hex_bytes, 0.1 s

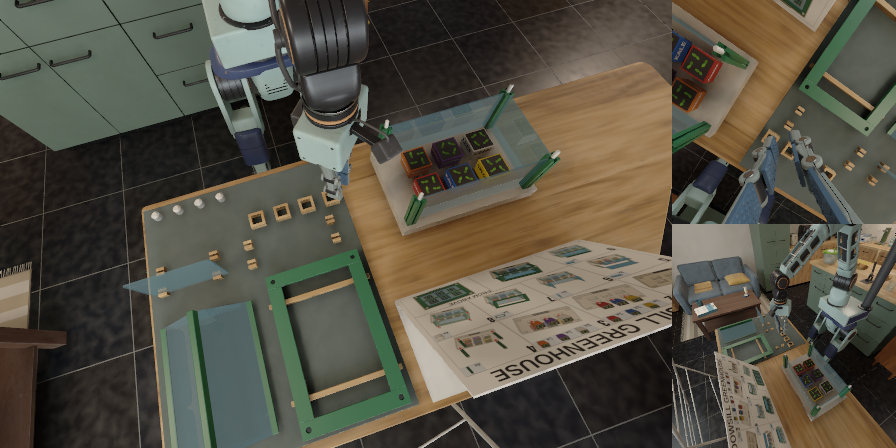R -17 475 266, 1 100 1, -39 1 -92, 19. Base. Camera 673, -4 93 37, 100 4 0

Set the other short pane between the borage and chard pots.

7198C6810804806757DCC800800800
